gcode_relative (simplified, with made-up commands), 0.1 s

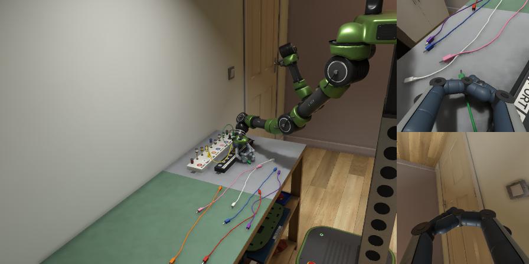R 539 -508 1213, 57 -63 -53, 78 62 9, 0, tips 0 -17 145, 12 -21 97, -12 20 147. L 529 116 821, -60 46 -66, 76 58 -28, 0, tips 0 18 145, 12 21 98, -12 -20 147. Base. Camera -52 1500 1624, 50 -78 -39, -85 -52 -7

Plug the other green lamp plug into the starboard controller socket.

T1 G91 G1 X-0.3 Y0.0 Z0.2
T2 G91 G1 X0.0 Y0.0 Z0.0 A0.0 B0.0 C0.0 S0.5
